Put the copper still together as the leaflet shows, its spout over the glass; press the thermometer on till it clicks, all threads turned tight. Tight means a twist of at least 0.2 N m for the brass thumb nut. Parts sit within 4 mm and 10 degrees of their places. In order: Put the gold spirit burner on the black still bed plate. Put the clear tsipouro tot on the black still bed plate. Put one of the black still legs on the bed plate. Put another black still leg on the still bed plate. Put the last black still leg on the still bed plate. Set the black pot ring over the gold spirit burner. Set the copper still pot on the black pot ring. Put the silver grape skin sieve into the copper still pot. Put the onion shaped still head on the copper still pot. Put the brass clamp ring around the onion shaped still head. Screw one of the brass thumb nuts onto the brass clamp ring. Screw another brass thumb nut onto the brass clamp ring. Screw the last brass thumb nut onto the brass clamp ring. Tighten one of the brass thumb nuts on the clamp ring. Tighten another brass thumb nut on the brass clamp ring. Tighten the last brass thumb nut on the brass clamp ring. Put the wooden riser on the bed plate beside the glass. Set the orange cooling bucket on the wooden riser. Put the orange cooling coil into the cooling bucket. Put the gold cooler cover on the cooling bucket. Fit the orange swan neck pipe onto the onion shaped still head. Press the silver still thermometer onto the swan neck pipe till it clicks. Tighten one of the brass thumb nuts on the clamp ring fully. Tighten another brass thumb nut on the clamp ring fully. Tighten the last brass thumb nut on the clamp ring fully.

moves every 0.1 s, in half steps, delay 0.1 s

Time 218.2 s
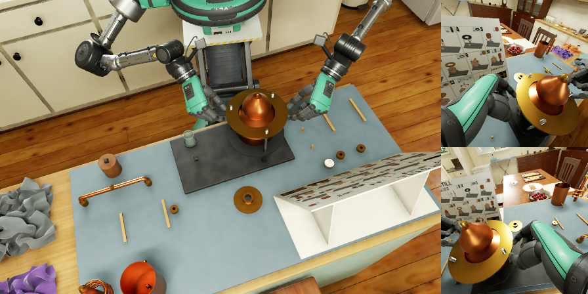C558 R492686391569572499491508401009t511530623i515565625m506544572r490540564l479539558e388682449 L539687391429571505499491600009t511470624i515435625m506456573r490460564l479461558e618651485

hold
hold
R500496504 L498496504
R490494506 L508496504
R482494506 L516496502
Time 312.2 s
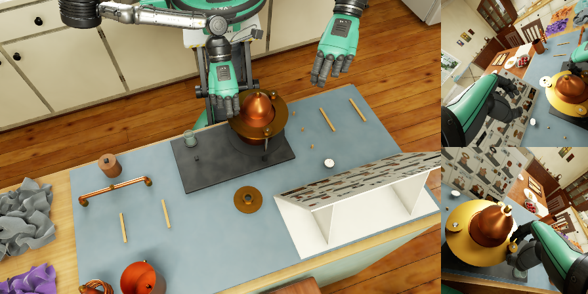C558 R498683396500600499518499402030t515524624i524569625m506569625r490540566l479539559e411616424 L551646385494599487538514591027t515474624i523433625m507432625r490460566l479461559e614624478

R500498500500458500500
R500500500500480500500
hold
R500500500
Rt500504500i500495500m500496500
hold
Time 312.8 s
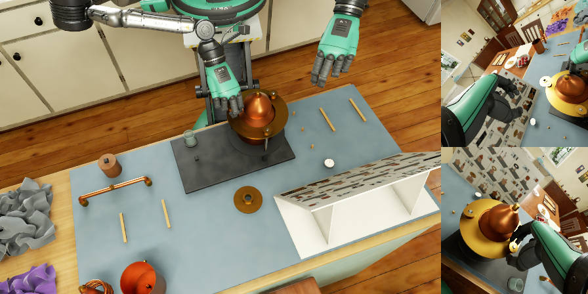C558 R498683395500600499542499409030t515524624i524569625m506569625r490540566l479539559e403619427 L552646385494599487538514591027t515474624i523433625m507432625r490460566l479461559e614623478

Rt500504500i500494500m500496500
Rt500504500i500494500m500496500
Rt500504500i499499499m500501500
Rt501500500i499498499m500499500
Rt501510497i499493498m500495498r500501499l500500499
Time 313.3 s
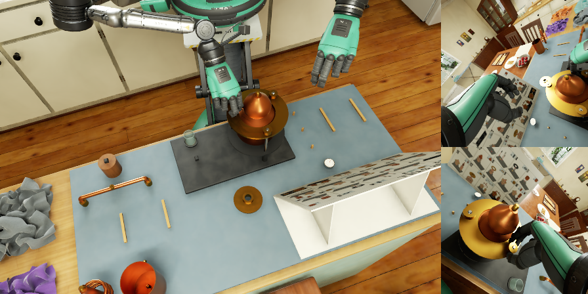C558 R498683395500600499541499409021t515529625i524565626m506565625r490540566l479539559e403619427 L552646385494599487538514591027t515474624i523433625m507432625r490460566l479461559e614623478

Rt502520493i498487496m500489496r500500497l500500497
Rt503527490i497483495m499486494l501500497
Rt503525490i497484495r500500497
R500498502500526500500t502518494i498488497m499491497r500500497l501501498e520486494
R498498500500570500500m500492497l501501498
R498498500500600500500t503520493i498486495m500490496r500500497l500500498e589472476
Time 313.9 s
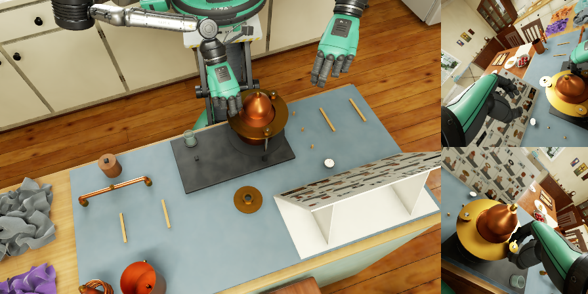C558 R498683395501600499528499404017t513531624i524563626m505563625r490540562l479540555e405618426 L552646385494599487538514591027t515474624i523433625m507432625r490460566l479461559e614624478

R498498498500610500500t506523492i497485495m500489495r500500497l500500498
R498498498498612500500t509525490i497484494m500488494l500500498
R498496500498612500500t512525491m500488495r500501498l500501498e596504484
R500496500498586500500t514525491m500491497r500501498
R504496498500540500500t516524491i495485494m500494498l500501499
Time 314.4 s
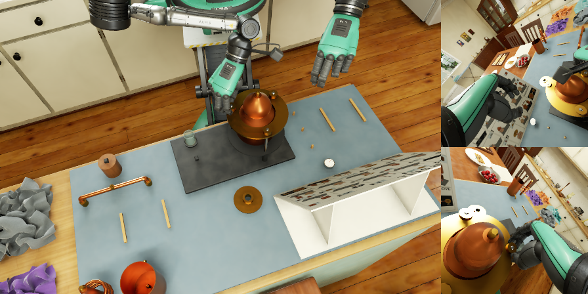C558 R498683396501600499434500425010t506534622i526561625m506558623r490540558l479540552e430616420 L551646385495599487538514591027t515474624i523433625m507432625r490460566l479461559e614624478

R504496498500510500500
Rt518523491i495484494r499501499l500501499
hold
R506496494t509512497i499491497m500499500
Rt499500500i501500500m500501500r501499501l500499501
Rt499499500i500501500m500502500
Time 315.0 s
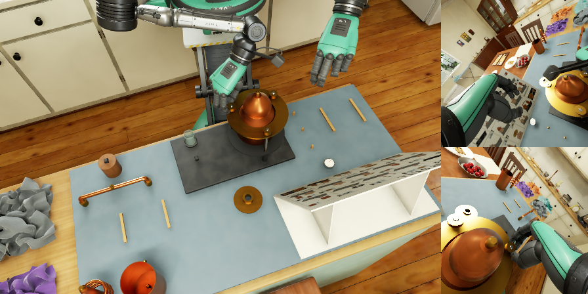C558 R498683396500600499426499432009t507535622i524563626m506556622r490542556l478542551e434616420 L551646385494599487538514591027t515474624i523433625m507432625r490460566l479461559e614624478

Rt500499500i500501500m500503500
Rt501498500i500502500m500503501
Rt502497500i500502500m500503501
Rt506493501i500505500m500508501r500499502l500500502
Rt509492501m500510501r499501504l500500503
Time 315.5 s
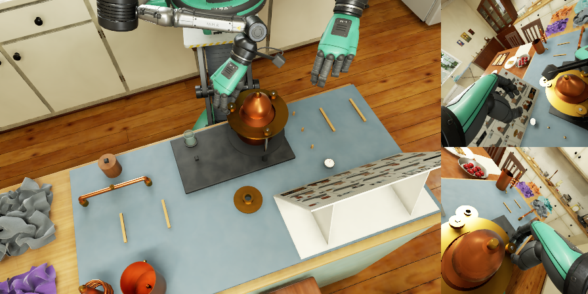C558 R498683396500600499426499432018t506530623i524566626m506561624r491540558l478541552e434616420 L552646385494599487538514591027t515474624i523433625m507432625r490460566l479461559e614624478

Rt510492502m501510502r499500505l500499503
Rt505497501m500504501r500499504l501498503
Rt501500501m500500501r500499503l501498503
Rr500500502l501499503
Rr500500502
Rt500501500r500500502
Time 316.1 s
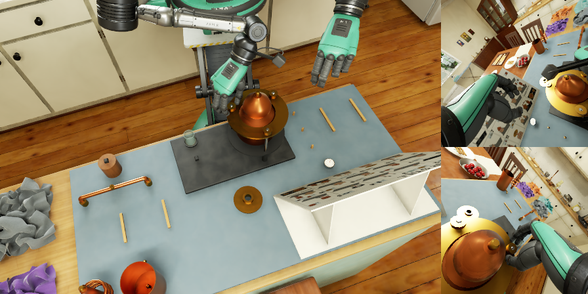C558 R498683395500600499427499432031t515523625i524570626m506570625r490540564l479538558e434616420 L552646385494599487538514591027t515474624i523433625m507432625r490460566l479461559e614624478

Rl500500501
Rr500501501
R500500502
R502500502500476500500
R502500502502432500500e448486509
R498500502502400500500
R498500502500390500500
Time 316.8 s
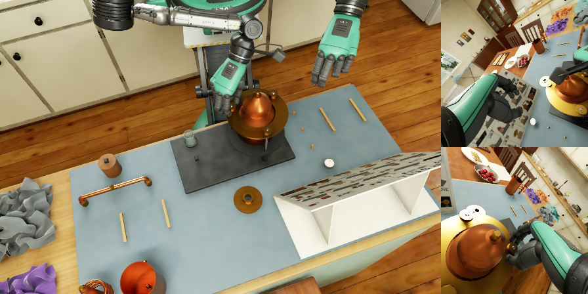C558 R499683396501600499444500417030t515524625i524570626m506569626r490540566l479539559e429615421 L552646385494599487538514591027t515474624i523433625m507432625r490460566l479461559e614624478

R498500502500390500500e397510524
R500500502500390500500
R502498500500414500500
R500498500498458498500
hold
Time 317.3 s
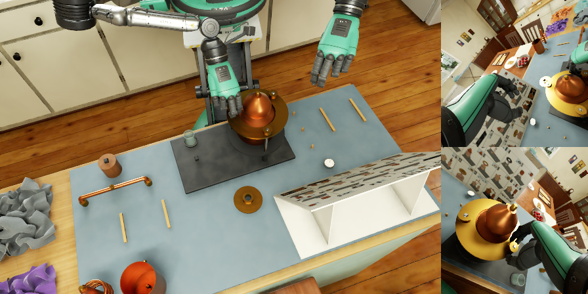C558 R499683396500600499537499407030t515524625i524570626m506569626r490540566l479539559e405619426 L551646385494599487538514591027t515474624i523433625m507432625r490460566l479461559e614624478

hold
Rt500506500i500493500m500495500
hold
Rt500506500i500493500m500494500
Rt500505499i500498499m500500499
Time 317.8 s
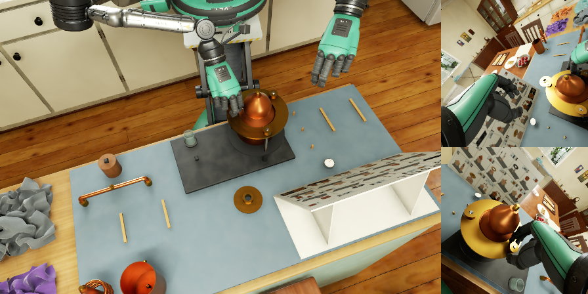C558 R499683396501600498541498409023t515528625i524566626m506567626r490540566l479539559e403619427 L552646385494599487538514591027t515474624i523433625m507432625r490460566l479461559e614624478

Rt500502499i499496499m500498499
Rt501512496i499492497m500493497r500500499l500501499
Rt502521493i498486496m500488496r500500497l501501498
Rt503528489i497483494m499485494l501501497
R500498502502524500500r500500497e522486494
R500498500502568500500r500500497l500500498
R498498500500600500500l500500498e591476474
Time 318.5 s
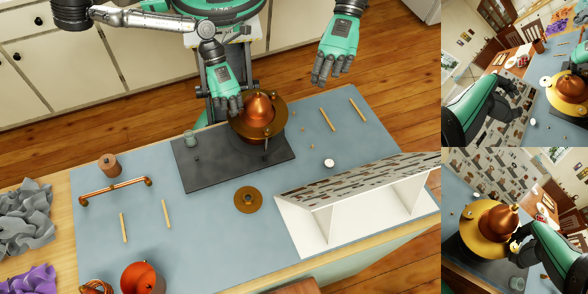C558 R499683396501600499535499406017t514532624i524563626m506565625r490540563l479540556e405618426 L552646385494599487538514591027t515474624i523433625m507432625r490460566l479461559e614624478

R496498498498612500500t507526490r500500497l500500498
R494496498498614502500e602490480
R492496500500612502500t512526490i497488496m500484494r500500497l500501498
R490496502500588500500t514527490l500501498
R490496504500544502500
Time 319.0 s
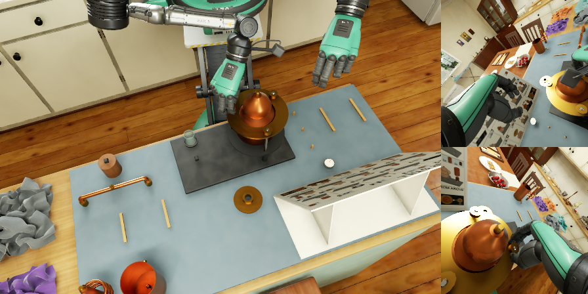C558 R500683395501600499441500419015t508532623i524560625m506566626r491540559l479540554e430616420 L552646385494599487538514591027t515474624i523433625m507432625r490460566l479461559e614624478

Rt515527489i497487495m499486494r499501498l500501498
R496498504500504500500
Rt515528488i497485494m498488494l500501499
Rt514528489i497483494m499490495r500502499
Rt507514496i498491497m500496498r500501500
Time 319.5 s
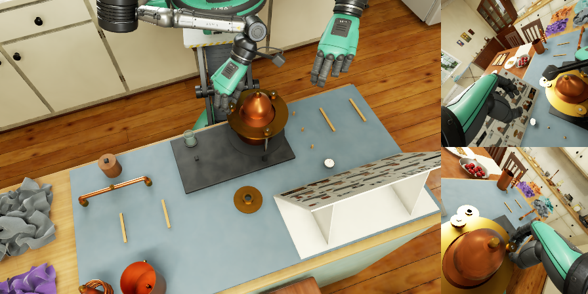C558 R499683396501600499427500432015t511532624i525563626m506561624r490541556l478542551e434617419 L552646385494599487538514591027t515474624i523433625m507432625r490460566l479461559e614624478

Rt499500500i499500500m501501501r500499500
Rt499499500i499501500m501502501
Rt500498500i499501500m501502500r500499500
Rt501498500i500502500m500503500
R500498500t501498500i500502500m500503500
Rt503494500i500505499m500507500r500499502l500500502
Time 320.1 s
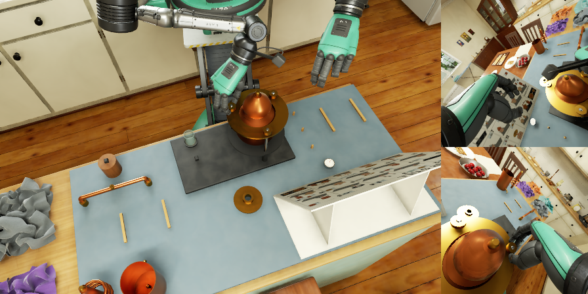C558 R499683396501600499426500432021t510529624i524565626m507564625r490541556l478542551e434617419 L552646385494599487538514591027t515474624i523433625m507432625r490460566l479461559e614624478

Rt503496500i499504499m500505500r500499506l500498505
Rt503497500m500503500r500500505l501497505
Rt502500500i499500500r500500503l501498505
Rt502500500r500501504l500500503
Rl500500503
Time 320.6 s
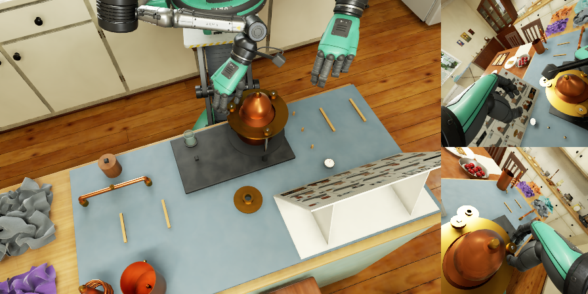C558 R499683396501600499426500432030t514524624i524570625m507570625r490540562l479539556e434617419 L552646385494599487538514591027t515474624i523433625m507432625r490460566l479461559e614624478

hold
Rr500500502
hold
R500500500500474500500e486488506
R500500500500430502500
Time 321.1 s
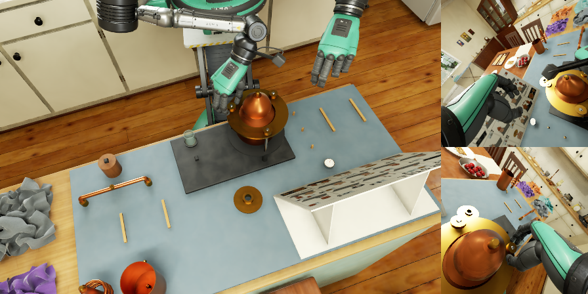C558 R499683396501600499428500431030t515524624i523569625m507570625r490540566l479539559e434617419 L552646385494599487538514591027t515474624i523433625m507432625r490460566l479461559e614624478

R498500500500402502500
R498500502500392500500e402500518
R498498502500414500500
R500498502500458500500
hold
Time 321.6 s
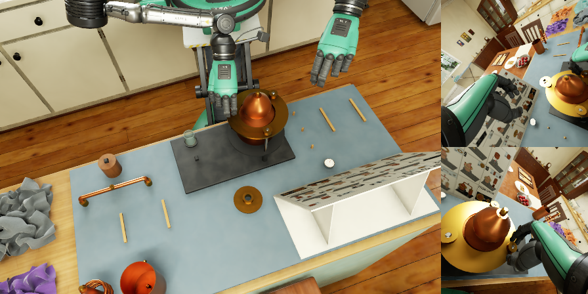C558 R498683396500600499499499400030t515524624i523569625m507570625r490540566l479539559e415615423 L551646385494599487538514591027t515474624i523433625m507432625r490460566l479461559e614623478

hold
Rt500504500i500496500m500496500
hold
Ri500496500m500496500
Rt500503500i500501500m500496500
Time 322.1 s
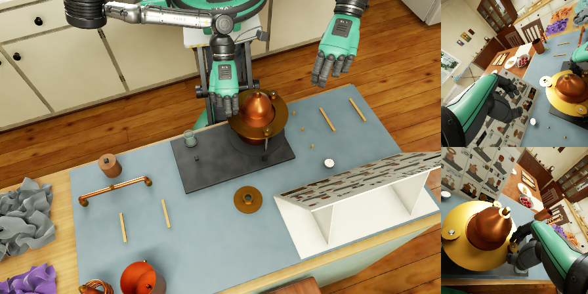C558 R499683396500600499501499400024t515527624i523566625m507567625r490540566l479539559e414616423 L552646385494599487538514591027t515474624i523433625m507432625r490460566l479461559e614624478

Rt500503500i500501500m500496500
Rt500503500m500501500
Rt500499500i500499500m500499500
Rt502519494i499490497m499490496r500500498l500500499
Rt505537482i498480493m499479491r500500497l501500497
Rt505540479i497479492m499479489
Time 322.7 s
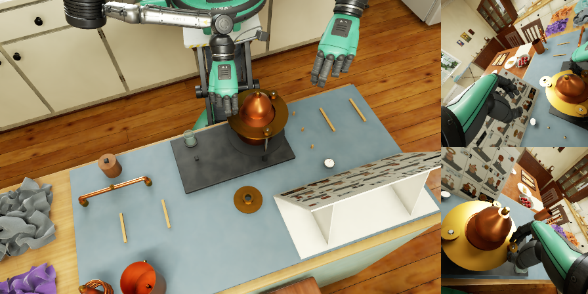C558 R499683396500600499501499400018t515531624i524565625m506564625r490540565l478539559e414616423 L552646385494599487538514591027t515474624i523433625m507432625r490460566l479461559e614624478

R500498500500524500500t504535483i497481493m499481491r500500497
R500498500500568498500t505539479i497479492m497479489r500500497l501501498e564490487
R502498498500600498500t505535483i497482493m497481491l501500498
R500498498500610500500t509539479i496480492m499479489r500500497l500500498
R496496498498586502500t508520493i497491497m502490496r500500499
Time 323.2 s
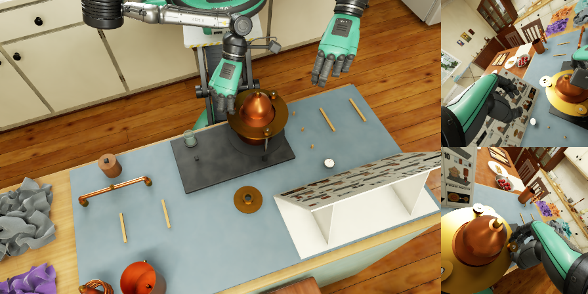C558 R499683396501600499449500414013t508534622i525563624m505562624r490540561l480540555e425615421 L552646385494599487538514591027t515474624i523433625m507432625r490460566l479461559e614623478

R498496500498542500500t505499501i500501501m499501501r500500501l500500501
R502496500500512500500t506498501i500503501m496502501
Rt506498500i500503500m499504500
Rt504498500i500503500m499504500
Rt502498500i500503500m499504500
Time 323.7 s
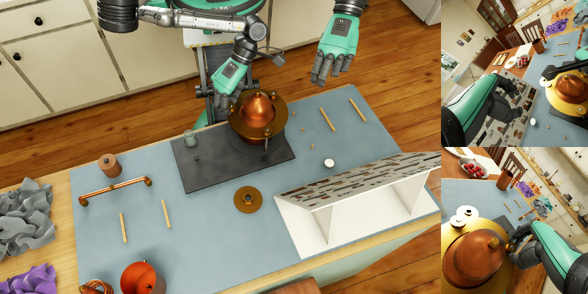C558 R499683396500600499426499432020t510530623i525566625m507565625r490540561l479539555e434617419 L552646385494599487538514591027t515474624i523433625m507432625r490460566l479461559e614623478

Rt503491500i500508500m500507500r500500502l500500502
Rt504489501i499506500m500506500
Rt504492501i499503500r500500502
Rt502498501r500500502l500500502
hold
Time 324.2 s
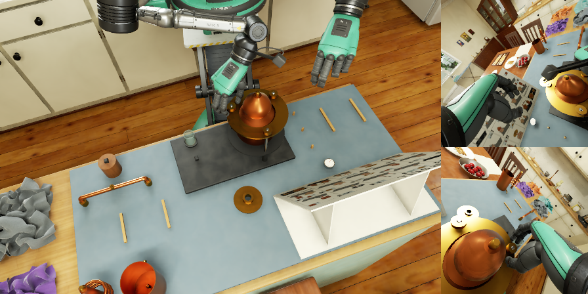C558 R499683396500600499426500432037t515520624i524572625m506573625r491540564l479539558e434617419 L552646385494599487538514591027t515474624i523433625m507432625r490460566l479461559e614623478

Rr500500502l500500502
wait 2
R500500500500454500500t500501500e466486507
R500500500500408500500t501514497i499494499m500495499r500500499l500500499
R498500502500390500500t500502500i500499500m500499500r499500500l501500500e406496516
R498498504500396500500t501509498i499496499m500496499
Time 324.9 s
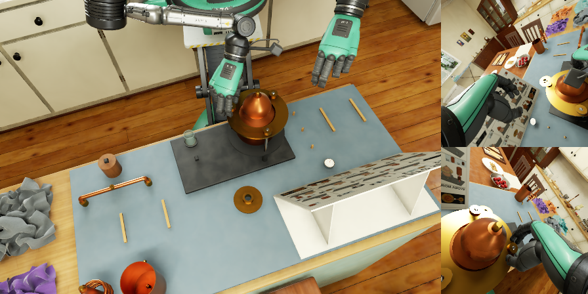C558 R499683395501600499462499407027t515527623i524569625m506570624r491540565l479539559e427615421 L552646385494599487538514591027t515474624i523433625m507432625r490460566l479461559e614624478

R498498502500436500500t502525492i498488497m500488496r500501498l500500498
R500500500500476500500t505540481i497479493m499480492r500500497l500500497
Rt503531486i498483495m499486495
Rt503528487i499483495m500489496r500500497l501501497
Rt506540477i498476491m500483493r500500497
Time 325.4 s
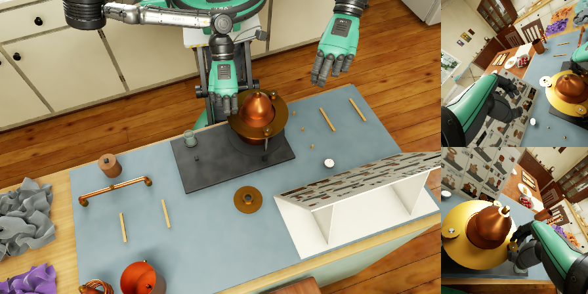C558 R498683396500600499501499400016t515533622i523567624m505563623r490540563l479539557e413617423 L552646385494599487538514591027t515474624i523433625m507432625r490460566l479461559e614624478

R502500498500508498500t506542474i497474490m500482491l501501498
R502500498500548498500t507545472i496472489m500479490r500500497l500500498e546488491
R502500496500590500500t507545472l500500498
R502500496500608500500e596500482
R504498498500602500500t508537482i496481493m495482492r500501499l500500499
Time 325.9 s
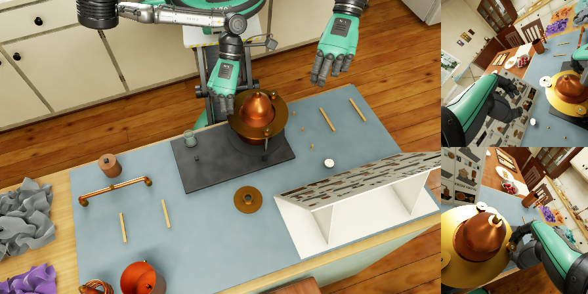C558 R498683396501600499458500409015t510533623i525563624m511564624r490540559l479540553e422615421 L552646385494599487538514591027t515474624i523433625m507432625r490460566l479461559e614623478

R500498500500566500500t508513496i498495498m497493497r500501500l500500501
Rt509498502i499504501m499499500r500500501
R496498504500504500500t511497502i500506501m500500499
Rt509497501m500502500
Rt506498500i500504500m500503500
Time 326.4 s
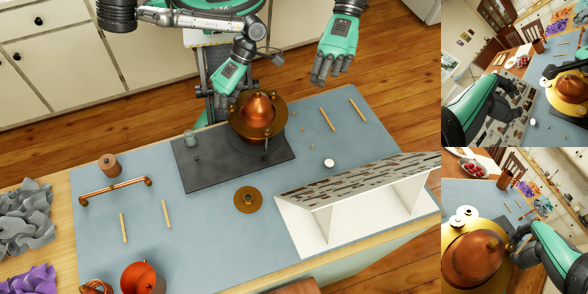C558 R498683396501600499426500432019t509530623i525566625m510564623r490540559l478540554e434617419 L551646385495599487538514591027t515474624i523433625m507432625r490460566l479461559e614623478

Rt503494500i500506500m500506501r500500501l500500501
Rt503490500i499508500m499507501r500500503l500500502
Rt503491501i499505501m498505501r500500504
Rt501495501i499501501m497502501l500500502
Rt500499501i500499500r500500503
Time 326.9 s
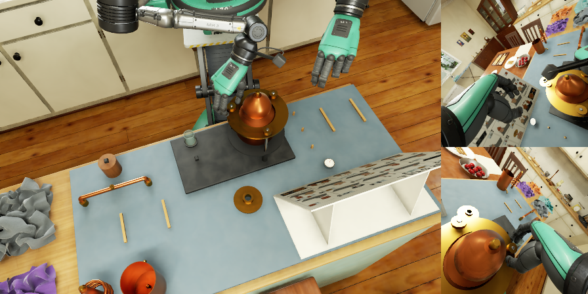C558 R499683396501600499426500432038t515520624i524574625m509572625r490540563l478540556e434617419 L552646385494599487538514591027t515474624i523433625m507432625r490460566l479461559e614623478

Rt500501500m498500500l500500502
Rr500500502
Rt500501500l500500502
Rl501499502
R500498500r500500501
R500488500
R496478500500498500500
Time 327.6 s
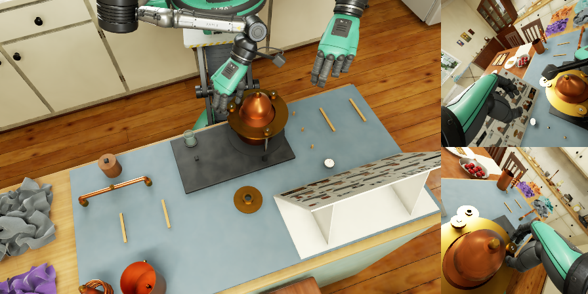C558 R499683396501600499426500432036t515521624i524573625m506572625r490540566l479539559e434617419 L552646385494599487538514591027t515474624i523433625m507432625r490460566l479461559e614623478

R486470498500492500500e482470514
R474464493498486500500e470452523 L498502500t500502500i500498500m500498500
R456470487496478500500e446464523 L488508498502502500500
R442478483496470502500e424484520 L474520491504506498500
R434488481498466502500e410498522 L454540481506510496500
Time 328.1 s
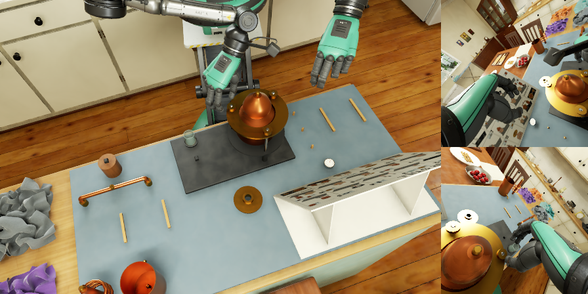C558 R493675394501600497434498425036t515521624i524573625m506572625r490540566l479539559e426609423 L551647385494599488539514591029t514475624i524431625m507431625r490460566l479461559e614623477

R430492479498466500500e405506528 L437558473506514496500
R430492479496464500500e403508536 L425568470508516496500
R432492481496464502500 L423572470508516494500
R432490481496464502500 L425568470508516494500
R432492481496464502500 L431564473508516496500
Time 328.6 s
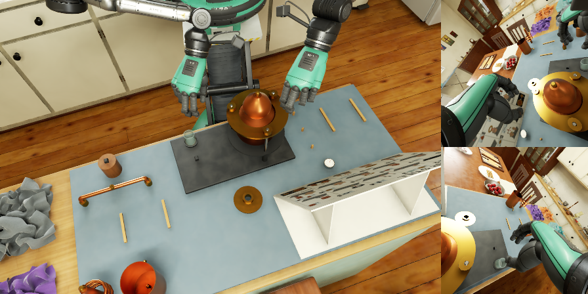C558 R475672388501600494463495407036t515521624i524573625m506572625r490540566l479539559e401611432 L534663378497600495551505586031t514476624i524431625m507430625r490460566l479461559e606620463

R432490481496464500500 L448546481504512498500
R432490481496464500500 L468528487502506498500
R430492483494464502500 L486512496
R432492483496466502500
R432490481496466502500
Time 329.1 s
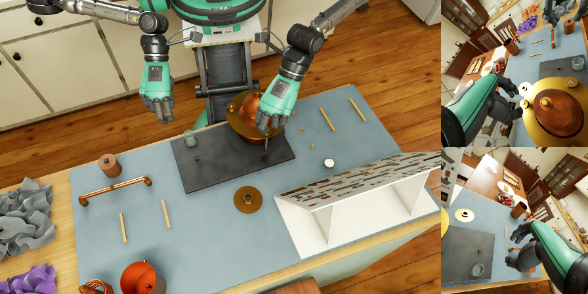C558 R455670382502599490496490401036t515521624i524573625m506572625r490540566l479539559e377623449 L522674374500600500558500581031t514476624i524431625m507430625r490460566l479461559e598621451

R432490479496464502500
R430492479496464502500
R430494481496464500500 L500500500500502500500
R436494483496466500500
R444492483496470502500
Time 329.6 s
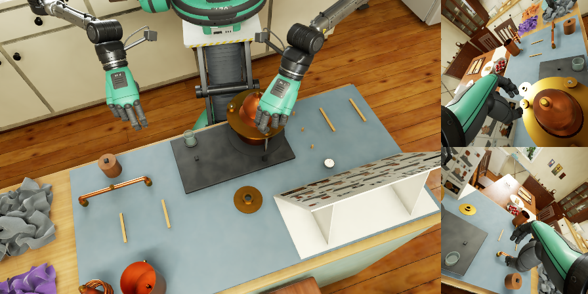C558 R436668377505599487529487405036t515521624i524573625m506572625r490540566l479539559e367635466 L522674374500600500559500581031t514476624i524431625m507430625r490460566l479461559e598621451

R460494487498478502500
R476496494498486502500
R490498498
R496500500500498500500
R500500500
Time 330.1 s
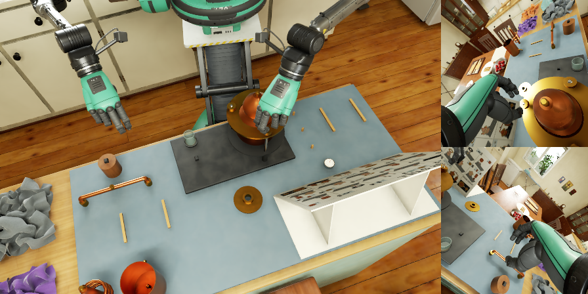C558 R427666374506599486545485412036t515521624i524573625m506572625r490540566l479539559e365638470 L522674374500600500559500581031t514476624i524431625m507430625r490460566l479461559e598621451

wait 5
R500500502
hold
hold
hold
L500512500
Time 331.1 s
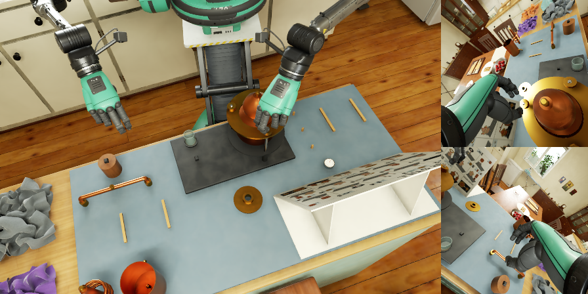C558 R427667374506599486545485412036t515521624i524573625m506572625r490540566l479539559e365638470 L522674374500600500559500581031t514476624i524431625m507430625r490460566l479461559e598621451

L500528500
L500538502e500506498
L500542502
L498532502
L500522500
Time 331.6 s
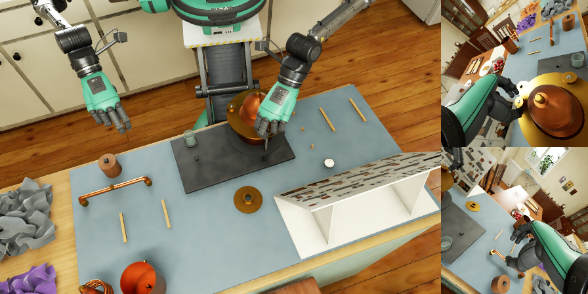C558 R427667374506599486545485412036t515521624i524573625m506572625r490540566l479539559e365638470 L522681374500600500559500581031t514476624i524431625m507430625r490460566l479461559e598623451

L500510500
hold
hold
Lt501494500i500505500m500504500
hold
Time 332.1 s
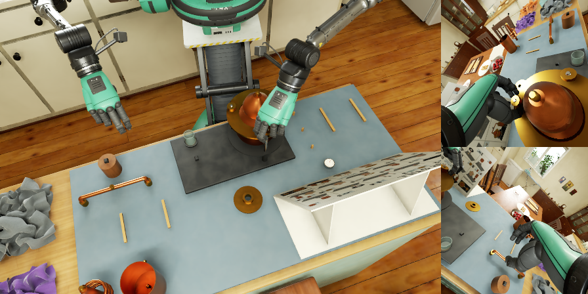C558 R427667374506599486545485412036t515521624i524573625m506572625r490540566l479539559e365638470 L522684374500600500559500581030t514476624i524431625m507430625r490460566l479461559e598624450

Li500505500m500504500
Lt500496500i500505500m500504500
Lt500501500i500501500m500505500
Lt500496498i500502499m500502499
Lt501484495i499507497m499506497r500500498l500500498
Lt502475491i498512496m499509495r500500497l501500497
L500498500498512500500t502480494i498509498m499508497
L500498500498534500500r500500497l501499497
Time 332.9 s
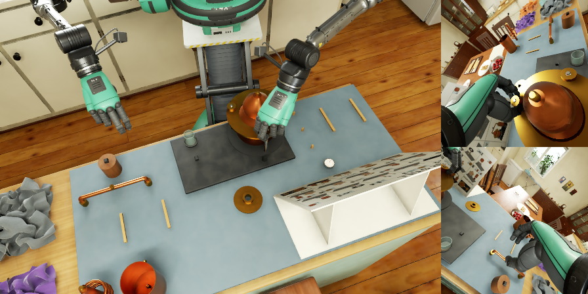C558 R427667374506599486545485412036t515521624i524573625m506572625r490540566l479539559e365638470 L522685374500600500559500581018t515470624i524437625m506436625r490460565l479461558e598624450

L500498500500550502500t502481494i499510497r500500497
L500498500500554502500r500500497l500500498
L498498500500566500500t499480493i499511496m500508496r500500497l500500498
L498498500500588498500l500500498
L498498500500594500500t498479492i498511496m501509496r500499497l500499498
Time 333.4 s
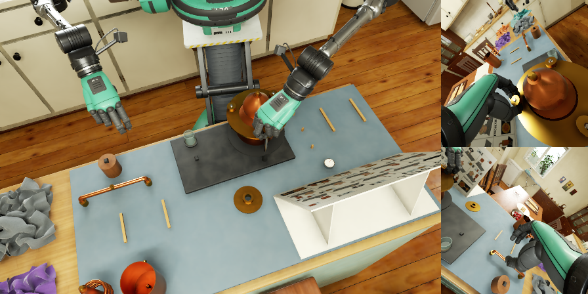C558 R427667374506599486545485412036t515521624i524573625m506572625r490540566l479539559e365638470 L522685374500600500588500547017t517469624i524437625m505437625r490460560l479460554e598632448

L498496502500578502500t498478491i498512496l500499498
L498496502498562500500t498475490i498513496m500510496
L498496502498556500500t498474490r499499498l500499499
L498496504500546500500l500499499
L498496502500524500500m501510496
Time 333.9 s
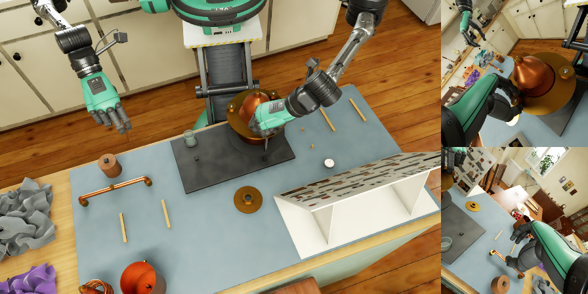C558 R427667374506599486545485412036t515521624i524573625m506572625r490540566l479539559e365638470 L522685374499600500598501480017t518469624i524437625m505437624r490459557l478459552e587639437

Lt497474490r500498499
L498496504498502498500
hold
Lt495474490
Lt497485496i498507498m500506498
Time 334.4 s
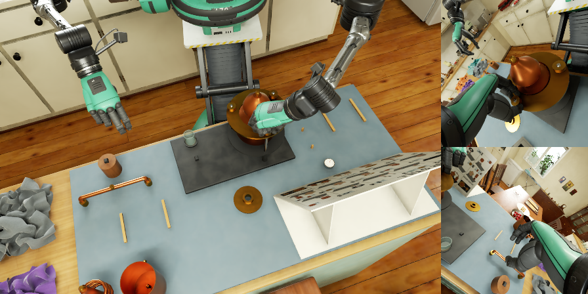C558 R427667374506599486545485412036t515521624i524573625m506572625r490540566l479539559e365638470 L522685374499600500595501470017t519469624i524437625m506437625r490457556l478458551e584639436

Lt500499500i500501500m500501500
Lt500501500i500499500m500499500
Lt500501500i500498500m500498500
Lt500501500i500497500m500498500
Lt500501499i500497500m500497500
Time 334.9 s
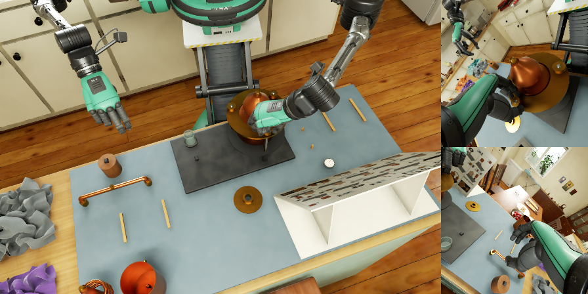C558 R427667374506599486545485412036t515521624i524573625m506572625r490540566l479539559e365638470 L522684374499600500595500470021t519472625i524436625m506435625r490457556l478458551e584639436

Lt500503499i500496500m500497500
hold
Lr500501501l500500501
L500500500t498501500m500499500r500502504l500501504
L500500500500490500500r500501503l500501503
